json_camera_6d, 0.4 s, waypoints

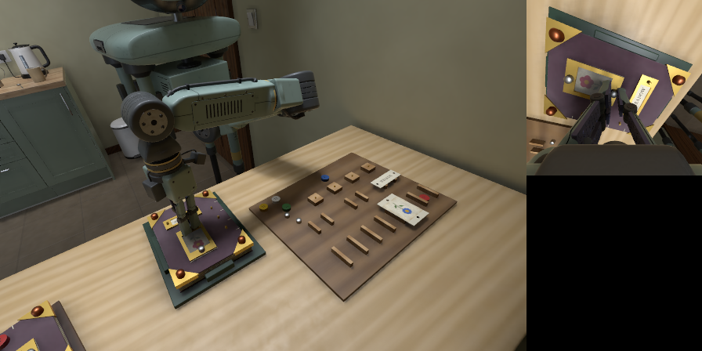R -166 102 575, 9 81 58, -78 -30 54, 9. Base. Camera 1324, -10 -81 -58
{"arm": {"position": [-0.166, 0.102, 0.575], "rotation": [-0.613, 0.509, -0.605, -0.785, -0.302, 0.541], "gripper": 0.009}, "base": [0.000, 0.000, 0.000]}

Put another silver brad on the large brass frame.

{"arm": {"position": [-0.166, 0.101, 0.574], "rotation": [-0.612, 0.510, -0.604, -0.785, -0.298, 0.543], "gripper": 0.019}, "base": [-0.001, 0.000, 0.000]}
